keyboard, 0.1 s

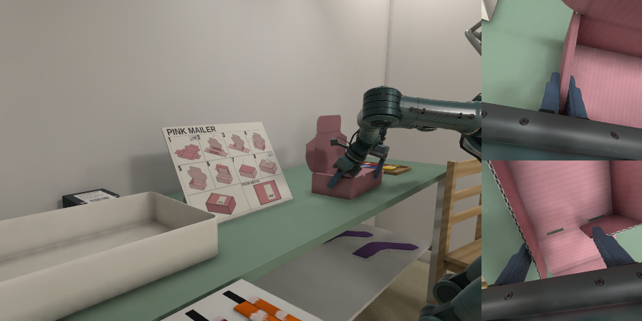R 499 269 1324, -21 97 8, -72 -21 66, 83. L 328 286 1178, -44 83 36, 66 2 75, 8. Base. Camera 331, 0 17 99, 100 0 0

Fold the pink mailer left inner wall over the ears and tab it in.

R> x1 L> a1 f5 x1
